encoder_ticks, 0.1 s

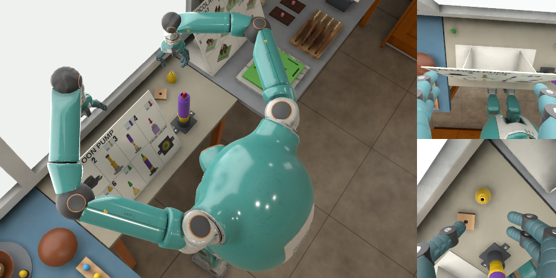R joints 95 67 -76 84 -83 88 -8, 546 -290 147, 0 -1 -100, -71 -71 1, 56, tips 0 -37 145, 12 36 147, -12 35 147. L joints 117 58 -64 79 -73 114 -37, 497 178 375, 0 0 -100, 0 -100 0, 126, tips 0 75 145, 12 -74 147, -12 -74 147. Torso joints 461. Base. Camera -76 444 1466, 21 -38 -90, -80 -60 6
3133,2810,1186,3000,1105,3047,1961,56,0,-37,145,12,36,147,-12,35,147,3381,2704,1323,2944,1222,3341,1626,126,0,75,145,12,-74,147,-12,-74,147,461,0,0,2048

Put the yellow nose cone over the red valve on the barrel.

3102,2785,1173,2940,1091,3006,1871,56,0,-37,145,12,36,147,-12,35,147,3381,2704,1323,2944,1222,3341,1626,126,0,75,145,12,-74,147,-12,-74,147,461,0,0,2048
